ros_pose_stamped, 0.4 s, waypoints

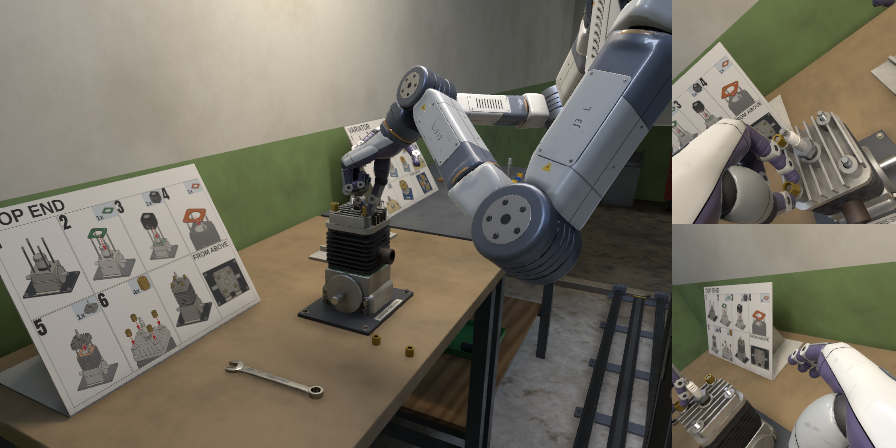R 490 -161 252, -7 82 -57, 100 9 0, 96, tips 15 -20 119, 21 114 120, 4 115 121, -13 115 117, -28 112 97. L 477 57 215, 0 0 -100, -99 16 0, 0, tips 8 -37 125, 23 -55 126, 7 -45 71, -10 -41 62, -22 -41 56. Base. Camera 269 975 469, 26 -92 -29, -96 -28 0
right_pose: {position: {x: 0.4897, y: -0.1611, z: 0.2519}, orientation: {x: -0.596, y: -0.655, z: -0.313, w: 0.342}}
right_gripper: {position: 0.0960}
right_thumb: {thumb_x: 0.0147, thumb_y: -0.0201, thumb_z: 0.1186}
right_index: {index_x: 0.0212, index_y: 0.1139, index_z: 0.1198}
right_middle: {middle_x: 0.0038, middle_y: 0.1145, middle_z: 0.1208}
right_ring: {ring_x: -0.0128, ring_y: 0.1148, ring_z: 0.1175}
right_little: {little_x: -0.0280, little_y: 0.1122, little_z: 0.0966}
left_pose: {position: {x: 0.4774, y: 0.0571, z: 0.2146}, orientation: {x: 0.647, y: -0.763, z: 0.001, w: 0.001}}
left_gripper: {position: 0.0000}
left_thumb: {thumb_x: 0.0083, thumb_y: -0.0375, thumb_z: 0.1250}
left_index: {index_x: 0.0227, index_y: -0.0554, index_z: 0.1258}
left_middle: {middle_x: 0.0069, middle_y: -0.0446, middle_z: 0.0705}
left_ring: {ring_x: -0.0101, ring_y: -0.0407, ring_z: 0.0619}
left_little: {little_x: -0.0218, little_y: -0.0411, little_z: 0.0556}
base: {forward: 0.0000, left: 0.0000, turn_left: 0.000}

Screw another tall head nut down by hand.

right_pose: {position: {x: 0.4902, y: -0.1609, z: 0.2516}, orientation: {x: -0.596, y: -0.655, z: -0.313, w: 0.343}}
right_thumb: {thumb_x: 0.0156, thumb_y: -0.0205, thumb_z: 0.1187}
right_index: {index_x: 0.0212, index_y: 0.1140, index_z: 0.1192}
right_middle: {middle_x: 0.0038, middle_y: 0.1150, middle_z: 0.1211}
right_little: {little_x: -0.0280, little_y: 0.1125, little_z: 0.0970}
left_pose: {position: {x: 0.4783, y: 0.0574, z: 0.2136}, orientation: {x: 0.647, y: -0.763, z: 0.001, w: 0.001}}
left_thumb: {thumb_x: 0.0025, thumb_y: -0.0380, thumb_z: 0.1249}
left_index: {index_x: 0.0282, index_y: -0.0573, index_z: 0.1256}
left_middle: {middle_x: 0.0069, middle_y: -0.0446, middle_z: 0.0697}
left_ring: {ring_x: -0.0101, ring_y: -0.0407, ring_z: 0.0620}
left_little: {little_x: -0.0215, little_y: -0.0411, little_z: 0.0557}
base: {forward: -0.0001, left: -0.0002, turn_left: 0.000}
